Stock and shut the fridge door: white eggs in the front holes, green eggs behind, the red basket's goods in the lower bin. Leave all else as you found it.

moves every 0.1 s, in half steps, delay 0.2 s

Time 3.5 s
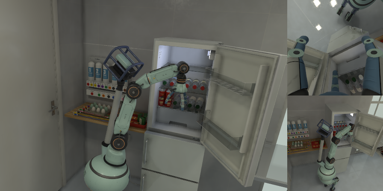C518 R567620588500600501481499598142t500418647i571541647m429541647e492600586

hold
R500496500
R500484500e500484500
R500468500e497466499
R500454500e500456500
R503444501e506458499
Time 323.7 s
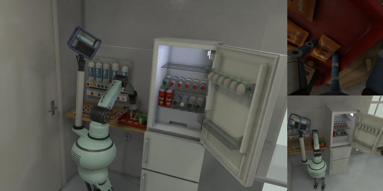C518 R489725759509599495528502596104t500440648i597556627m493504646e460614695

Rt500512500m502498500
Rt500512499m502496499
Rm503494498
Rt500508499m504493498
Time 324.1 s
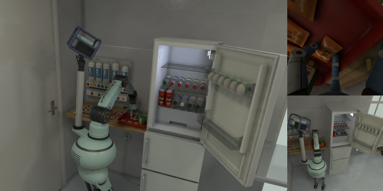C518 R489725759509599495528502596098t500451649i597556627m492506647e460614695

Rt500506499m504492497
Rt500504498m503492496
hold
Rt500501498m498501500
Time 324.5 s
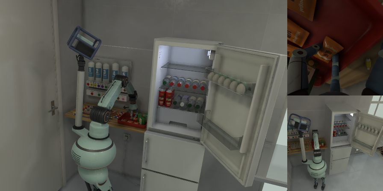C518 R489725759509599495528502596094t500454649i597556627m494504647e460614695

Rt500503498
Rt500505498
Rt500505499m497500501
Rt500503501m497499502
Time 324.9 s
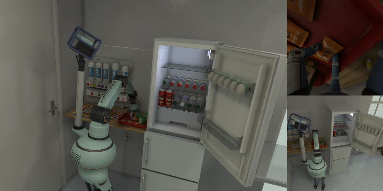C518 R489725759509599495528502596095t500454646i597556627m494505646e460614695

Rm498496501
Rm498495501
R500502500m498494500
Rm498493500
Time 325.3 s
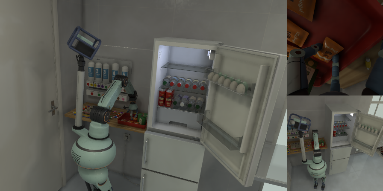C518 R489725759509599496528502596095t500455647i597556627m493505647e460614695

Rm498494499
Rt500503499
Rm499496498
Rm500497498
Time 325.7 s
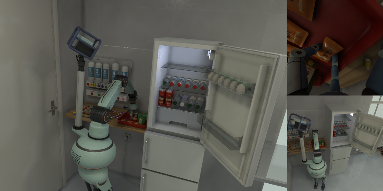C518 R489725759509599496528502596095t500454647i597556627m492503647e460614695

R500498500m501497498
R500482500m502498499
R500462500t500503500m502499500
R500442500m501500500
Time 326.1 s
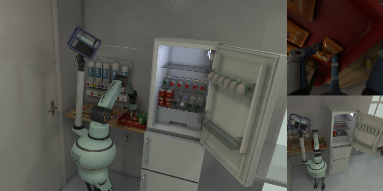C518 R489725759509599495528502596095t500454647i597556627m492503646e460614694

R500426500
R500412500
R501404498500498500500
R501402492501496498500
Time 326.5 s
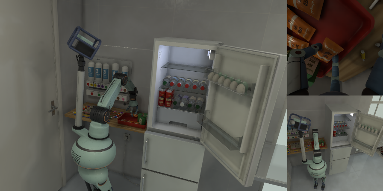C518 R489714759509599496528502596095t500454647i597556627m492506647e458608691

R502402484500492496500
R503404471500484494500
R504410458501476492500
R504416448502472490500
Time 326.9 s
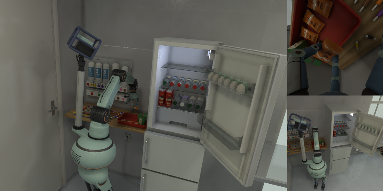C518 R489693757511599497525500597096t500454647i597556627m492506647e456598683

R503420443501468487500
R504424441502466486500
R505424439503466486500
R505424439501468487500
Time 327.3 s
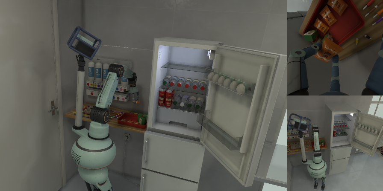C518 R490674747519598502504498600096t500454647i597556627m492506647e451585668

R507424440501468487500
R505424439501466487500
R505424439502466486500
R505424439503468486500
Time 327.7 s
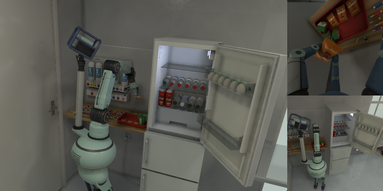C518 R492657734527596510479496598096t500455647i597556627m492506647e444575650

R506426442503468488500
R506424442501468487500
R507424440501468487500
R505426439501466487500
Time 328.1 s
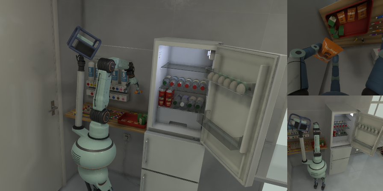C518 R493641721533592521454497589096t500455647i597556627m492506647e437570630

R505426439502466486500
R506428442503468488500
R506434448503472488500
R504448458502478490500
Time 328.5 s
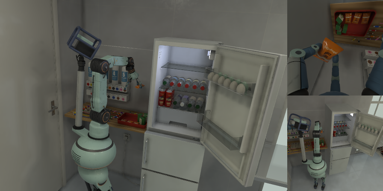C518 R495622707536587532431502572096t500455647i597556627m492506647e425570612

R503462471500482494500
R502480486
R501494496
hold
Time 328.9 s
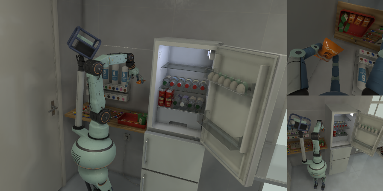C518 R496613699536585539421505561096t500455647i597556627m492506647e420571607

hold
hold
hold
hold
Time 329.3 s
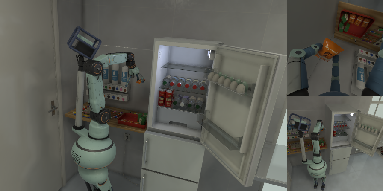C518 R496612699536585539421505561096t500455647i597556627m492506647e420571607

hold
hold
hold
hold
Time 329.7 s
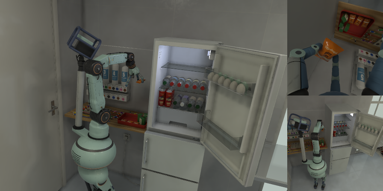C518 R496612699536585539421505561096t500455647i597556627m492506647e420571607

B496497501
B489490502
B481482502
B475476502
B470472503
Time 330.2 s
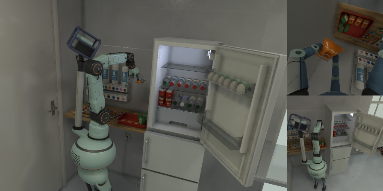C518 R495612695535585539421505560096t500455647i597556627m492506647e420571602

B466468503
B464466503
B464466503
B466468504
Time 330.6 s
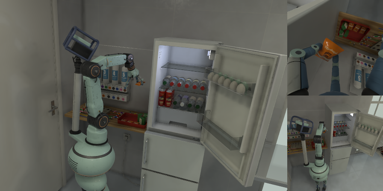C518 R495612678535585540420505560096t500455647i597556627m492506647e420571588

B469471503
B475476502
B480482502
B487489502
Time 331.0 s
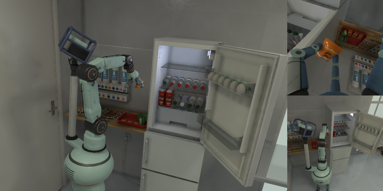C518 R494612658535585540419505559096t500455647i597556627m492506647e420571567

B495495500
hold
B502499497
B502497495
